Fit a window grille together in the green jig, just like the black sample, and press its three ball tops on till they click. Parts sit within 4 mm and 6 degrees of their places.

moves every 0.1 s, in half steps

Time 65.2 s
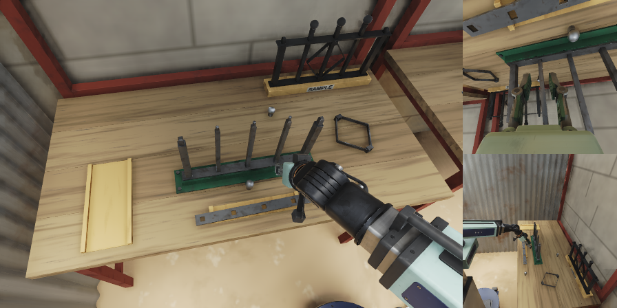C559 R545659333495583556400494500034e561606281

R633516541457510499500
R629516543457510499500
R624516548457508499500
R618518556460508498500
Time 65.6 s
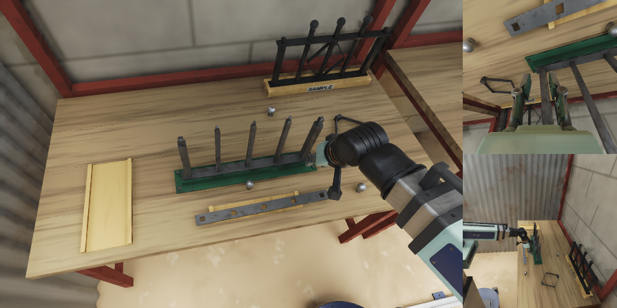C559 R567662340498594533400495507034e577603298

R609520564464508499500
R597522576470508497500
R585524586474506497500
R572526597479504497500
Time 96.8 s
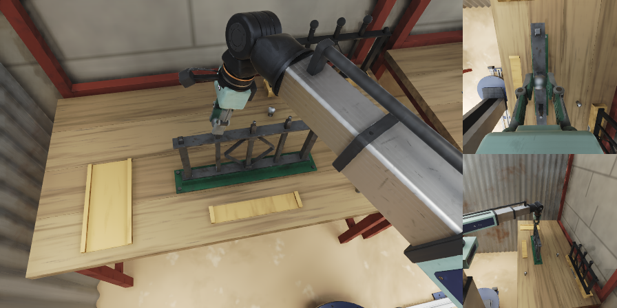C559 R496626344473596495481500598024e526573326

R500472500
hold
hold
R500494500
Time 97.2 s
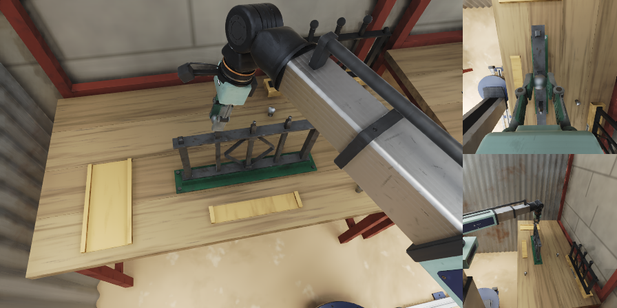C559 R496623344473596495481500598024e526570326

R500494500
hold
hold
hold
R500508500
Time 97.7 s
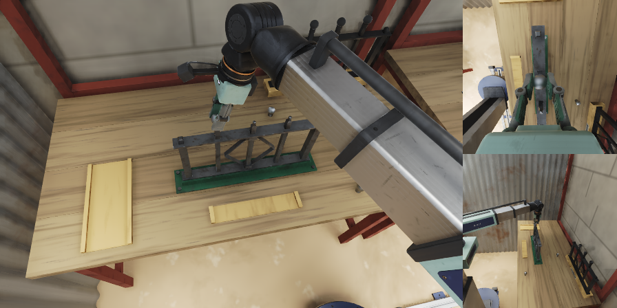C559 R496623344473596495481500598024e526570326

R500516500
R500524500
R500522500
hold
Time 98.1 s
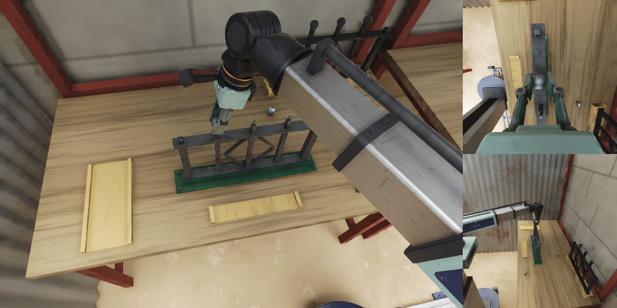C559 R496626344472596495481500598024e526573326

R500504500500500500523
hold
hold
hold
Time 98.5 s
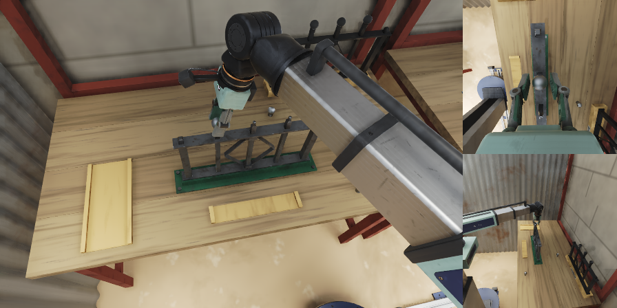C559 R496626344473596495481500598047e526573326

hold
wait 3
R504484500
R513468505500502500500
R533458518499508497500
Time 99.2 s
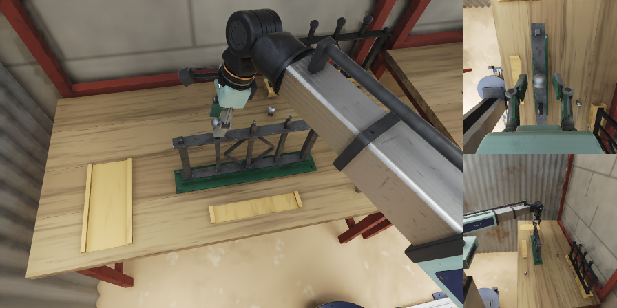C559 R496624344473596495481500598048e526572326

R556460535498516495500
R580474558498528492500
R595494573496536491500
R596518582497540489500
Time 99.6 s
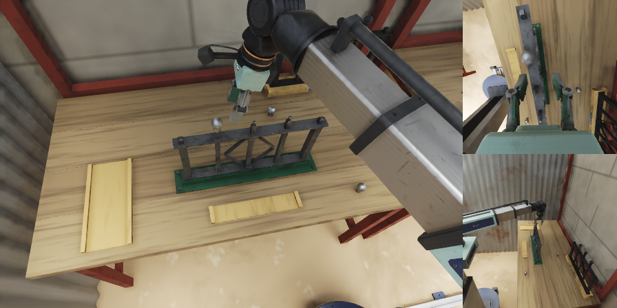C559 R508619352476597497495501600048e535567332

R587540587497542489500
R576562590497542489500
R566578591495544488500
R562586591496544486500
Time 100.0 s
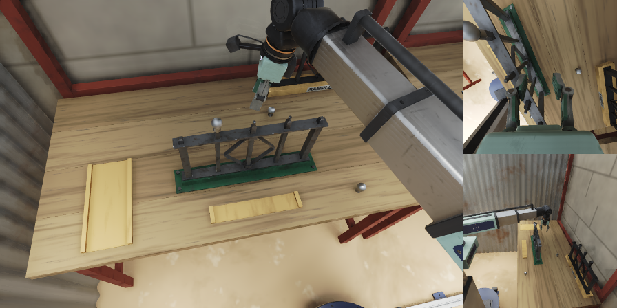C559 R522628367481598500520504598048e543574345

R559590592496544486500
R557592591498544487500
R554594589497544489500
R551598585497542489500
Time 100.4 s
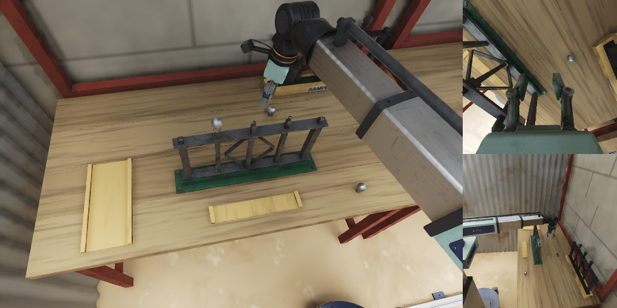C559 R532644383489599502544504589048e548587359

R548600583495542488500
R544604581495540488500
R540602577497540489500
R532592566499534490500
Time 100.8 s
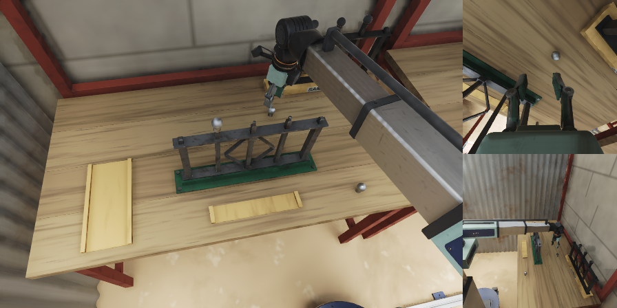C559 R539661396495600500565503576048e550602373

R527578554499528490500
R518556537498520495500
R512536525500514496500
R507518513
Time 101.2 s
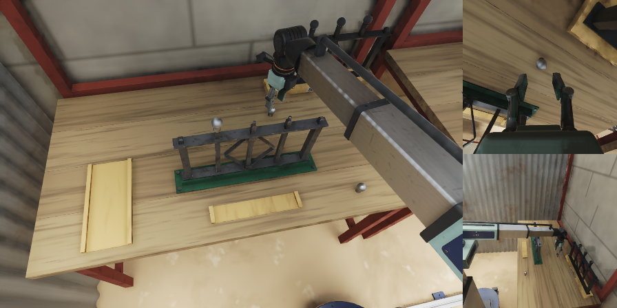C559 R543672404499600500575500566048e551611381

hold
hold
hold
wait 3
R497514501
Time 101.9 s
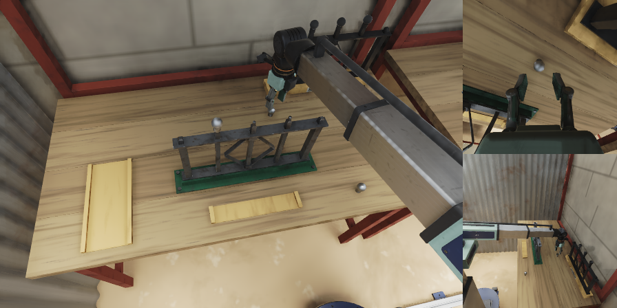C559 R543673405500600500576500565048e551612381

R496530503
R493554505
R492566507
R493562505
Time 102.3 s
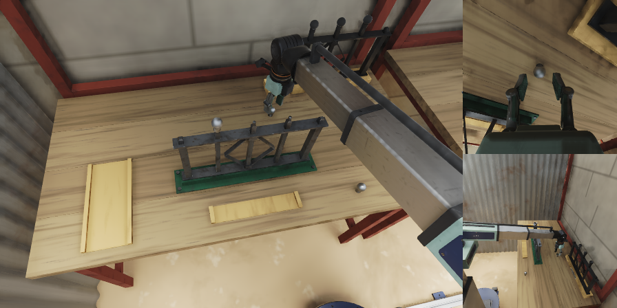C559 R542680405500600500576500565048e550619382

R496548503
hold
R500510500
hold
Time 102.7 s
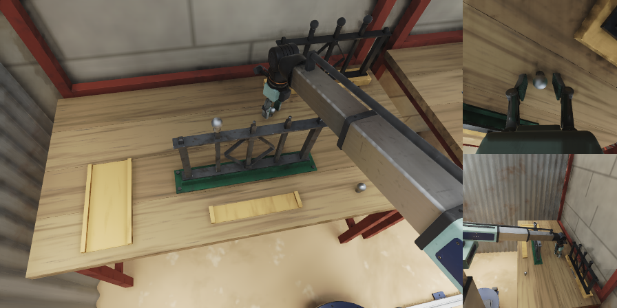C559 R542686406500600500576500565048e550624383

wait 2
R500500500500500500460
R500500500500500500460
R500500500500500500460
hold
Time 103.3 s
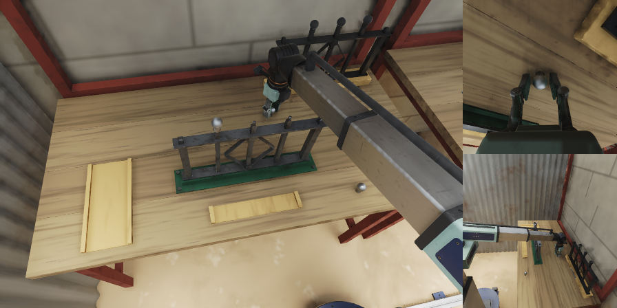C559 R542686406500600500576500565026e550624383

R500500500500500500463
hold
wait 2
R500488500
R498472499
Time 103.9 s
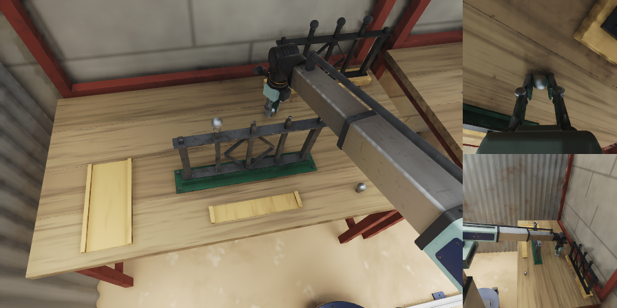C559 R542686406500600500576500565025e550624383

R496442491500494500500
R489416478500484500500
R484394462500474500500
R481384448500466500500
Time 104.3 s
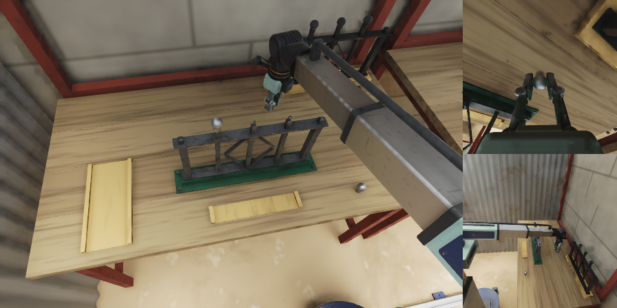C559 R540672402500600501569500572025e549613379

R477376442500462500500
R475374441500460500500
R474374440498458499500
R473378437498458499500
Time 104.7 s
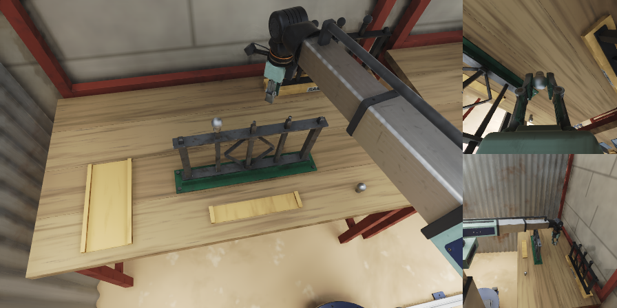C559 R536650392500600501550499587025e546594369

R472384434497458501500
R469390428499458502500
R465402419500456500500
R463414409500454500500
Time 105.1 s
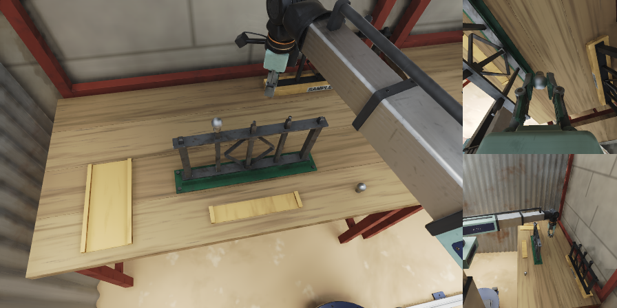C559 R531632379500600500526500596025e542578358

R458426397500454500500
R457438392500454500500
R455450391500456500500
R458458397500458500500
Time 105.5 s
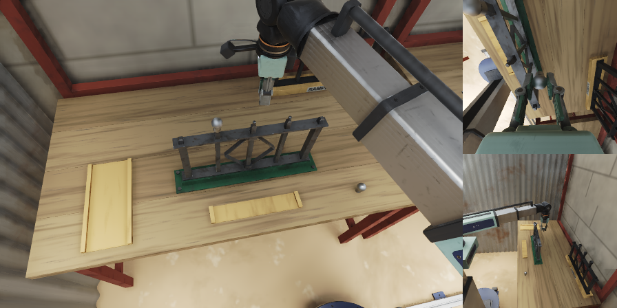C559 R523622361500600501500499600025e536568341

R466468413497464501500
R472474430497472501500
R481480451497480501500
R486488467500486500500
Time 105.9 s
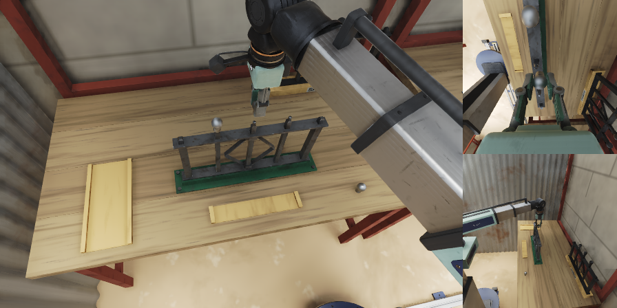C559 R519617349500600500484500599025e532564329

R494494483
hold
hold
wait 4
R500510500
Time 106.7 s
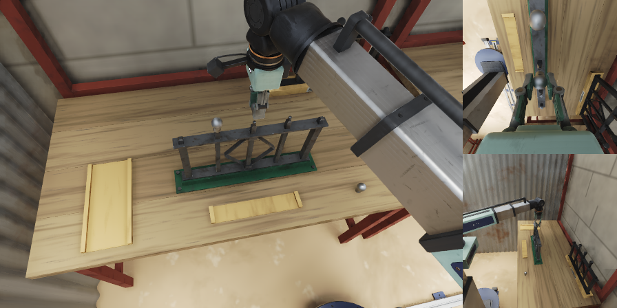C559 R518617348500600500481500598025e532563327

R500520500
R500532500499500502500
R500538500501500503500
R500534500
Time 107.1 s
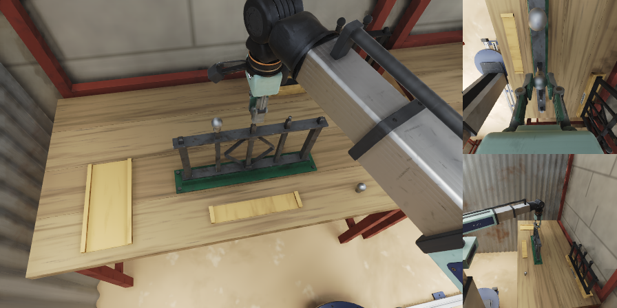C559 R518621348499600500481500598025e532567327

R500524500
hold
hold
hold
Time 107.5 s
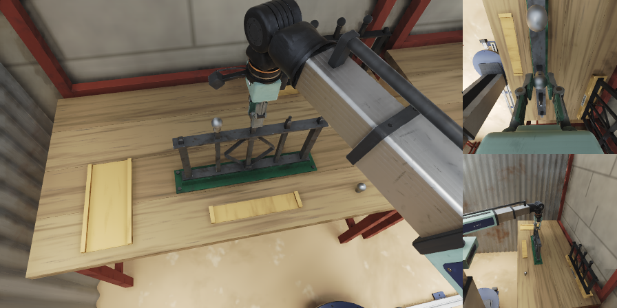C559 R518624348499600501481499598025e533570327

R500500500
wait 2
R500510500
R500518500
R500520500
R500516500
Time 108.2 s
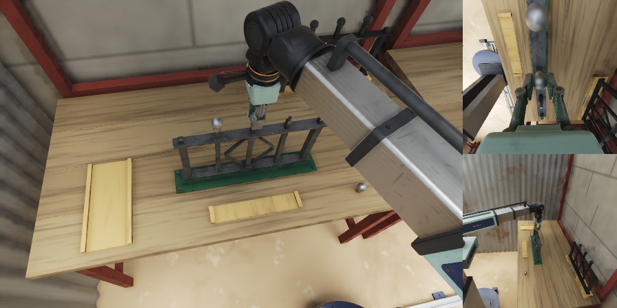C559 R518626348499600501481499598025e532571327

hold
R499512502
R499502502
R499490502
R500480500
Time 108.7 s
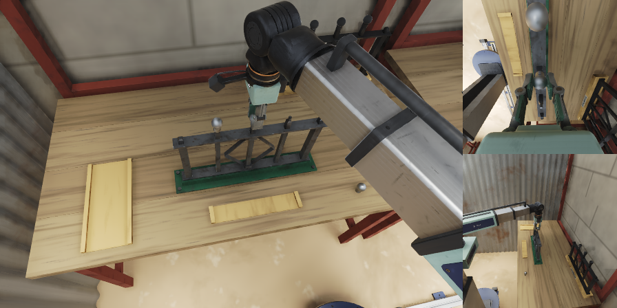C559 R518626348499600500481499598025e532571327

R500472500
R501476498
hold
R500494500
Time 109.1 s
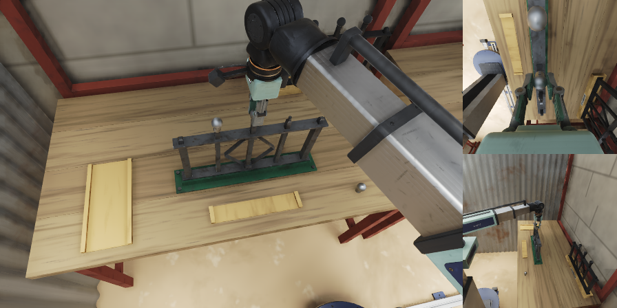C559 R518623348499600501481499598025e533568327

hold
hold
hold
R500508500
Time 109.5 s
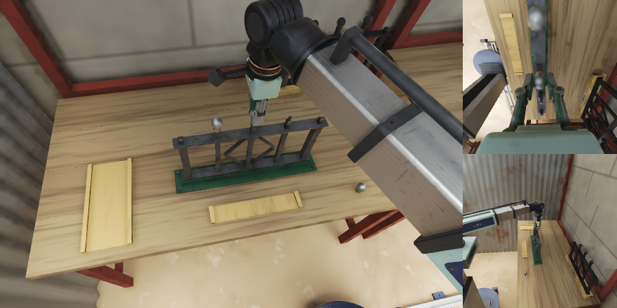C559 R518623348499600501481499598025e533568327

R500516500
R500522500
R500522500
hold
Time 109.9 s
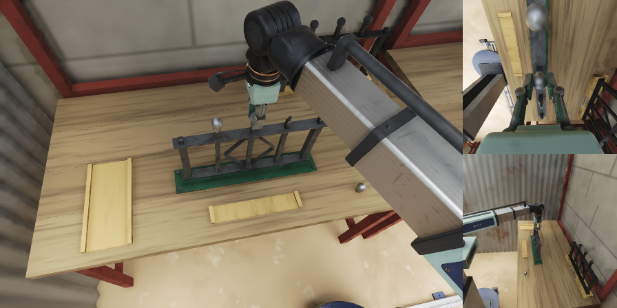C559 R518626348499600501481499598025e533571327

R500504500500500500523
hold
hold
hold
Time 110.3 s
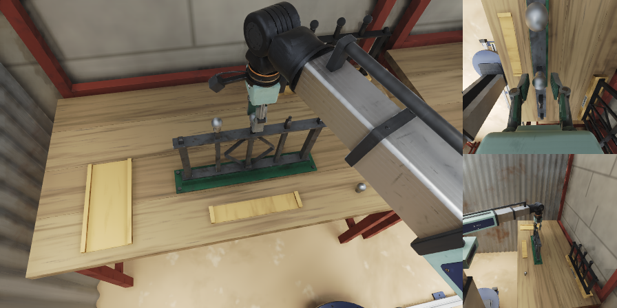C559 R518627348499600500481499598048e533572327

hold
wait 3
R500484500
R503468499
R521454495500496500500
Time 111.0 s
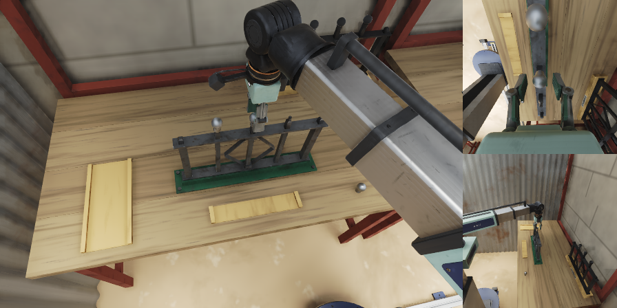C559 R518624348499600501481499598048e533570327

R545450493500490500500
R578460486500482500500
R605474483500474500500
R617496478500468500500
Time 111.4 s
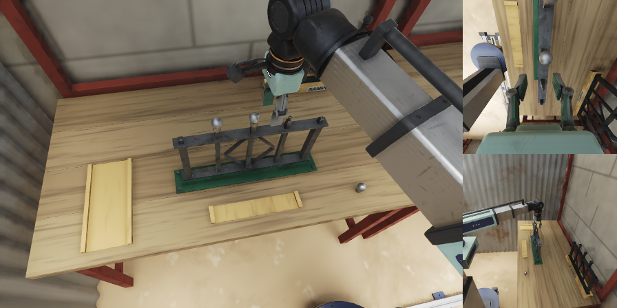C559 R529617346498600500473499596048e542564325

R620516477500466500500
R613540477501462498500
R607562476499458497500
R601576478499456497500
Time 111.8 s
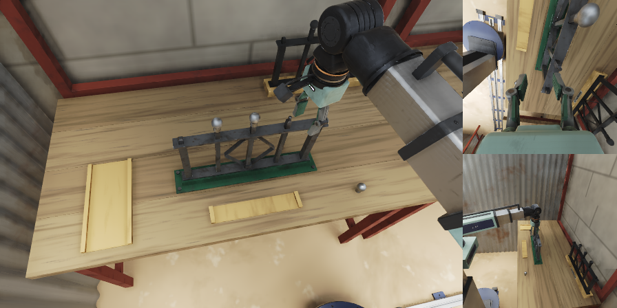C559 R549623342499600500453499588048e560568320

R599584477501456498500
R598586479501456498500
R598586479501456498500
R597586480501458498500
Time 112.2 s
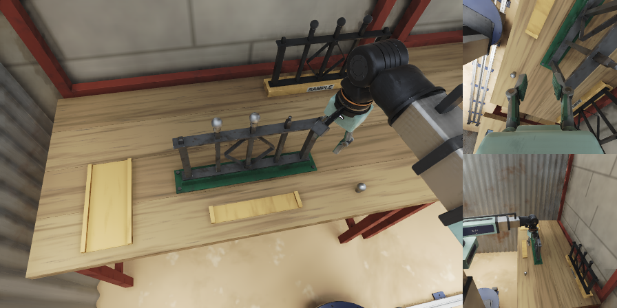C559 R565637339499600500431499573048e574581315

R597588480501460498500
R599588481500462500500
R598588483500464500500
R598586488501468498500
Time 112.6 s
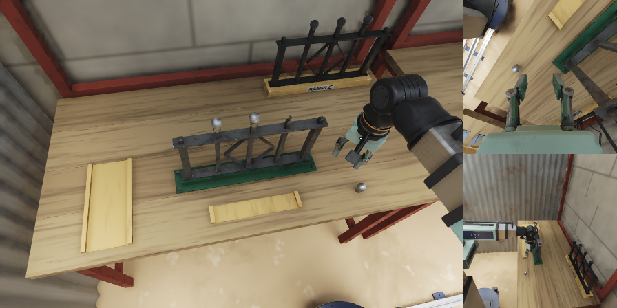C559 R582652336499600500417499555048e588593312

R594586490501470498500
R587578491501474498500
R577570492501476498500
R565558494501480498500
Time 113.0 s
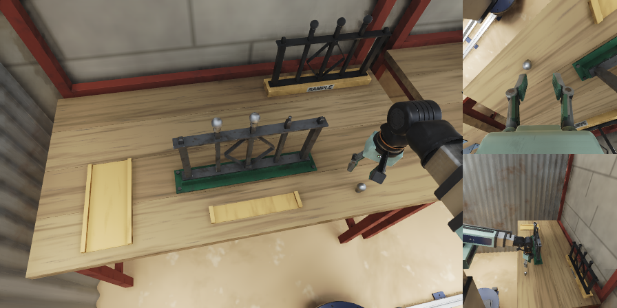C559 R597666334499600500409499541048e600604310

R551546494501484498500
R536532497500490500500
R524520497500494500500
hold
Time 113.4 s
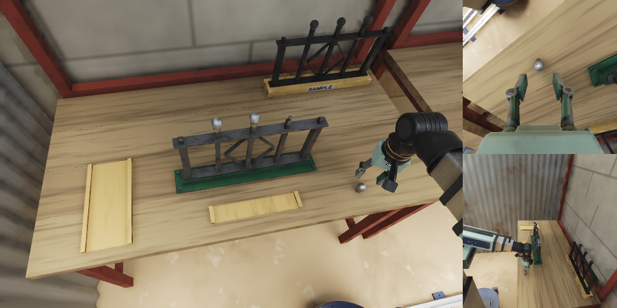C559 R605673333499600500406499534048e606609309

R505506498
hold
hold
hold
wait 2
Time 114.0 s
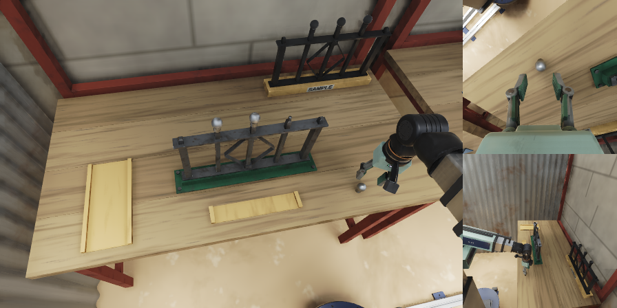C559 R605673333500600500406500533048e607610309

R498512499
R496528495
R493552492
R492566489
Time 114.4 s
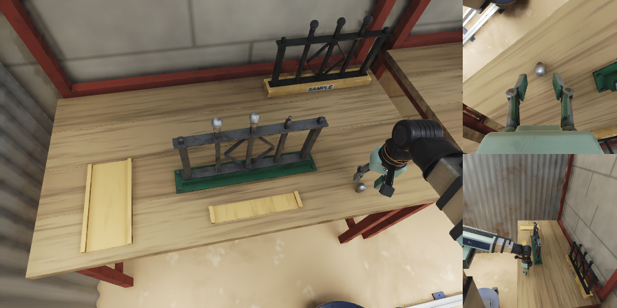C559 R605679332500600500406500533048e606613309

R494564490
R497546496
R500526500
hold
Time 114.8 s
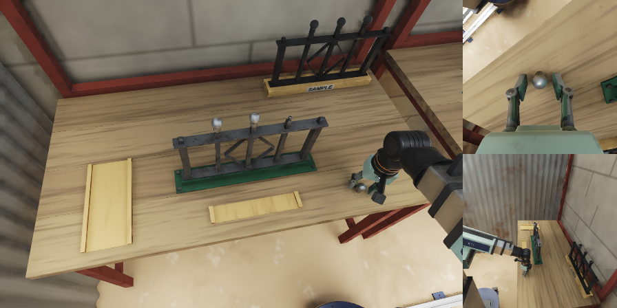C559 R604686332500600500406500533048e606621308

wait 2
R500500500500500500460
R500500500500500500460
R500500500500500500460
R500500500500500500460
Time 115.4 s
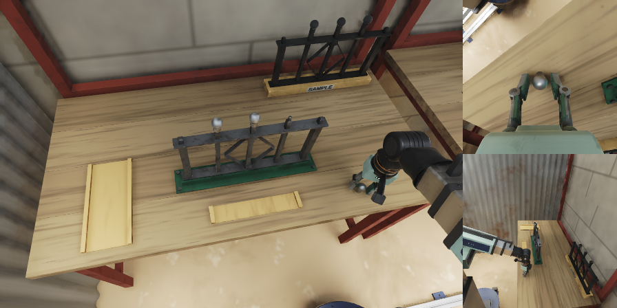C559 R604687332500600500406500533030e606621308

R500500500500500500470
R500500500
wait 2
R500488500
R498474499
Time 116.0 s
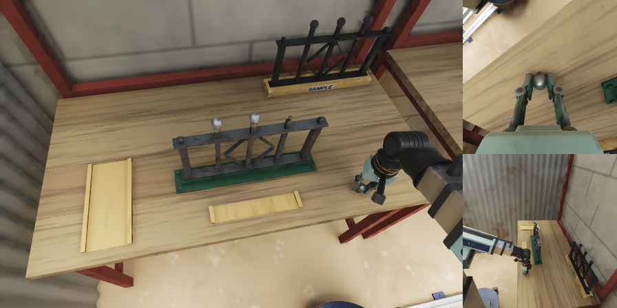C559 R604686332500600500406500533025e606621308

R491448504500504500500
R480426507500512500500
R466406516500522500500
R453394520500530500500
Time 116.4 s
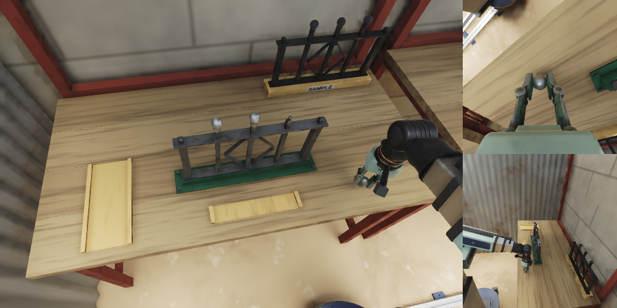C559 R601675333500600500408500539025e604612309

R444386524500534500500
R440384526500536500500
R439384528500538500500
R439386528500538500500
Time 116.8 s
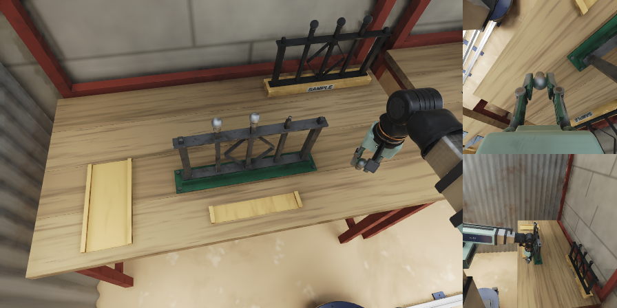C559 R592656337500600501418500557025e595596312

R434390528499538502500
R430396528499538502500
R421404527499540502500
R414414528500542500500
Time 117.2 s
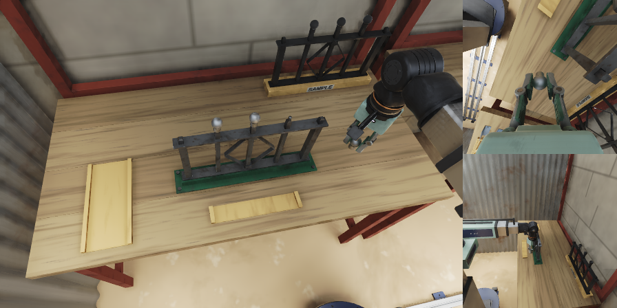C559 R580638342500600500432500574025e586581317

R404424529500542500500
R397434530500542500500
R391442529499542502500
R386450529499544502500
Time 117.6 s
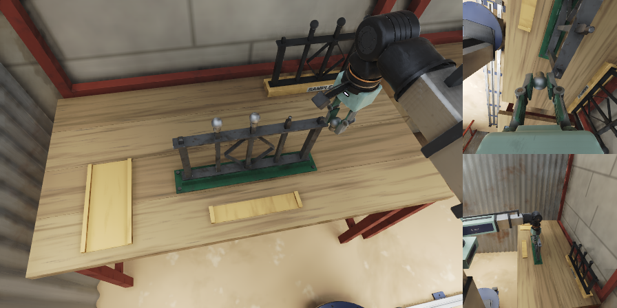C559 R564626346500600500453500588025e571571323

R393458525499540502500
R402466524500536500500
R420472520500530500500
R435478515500524500500
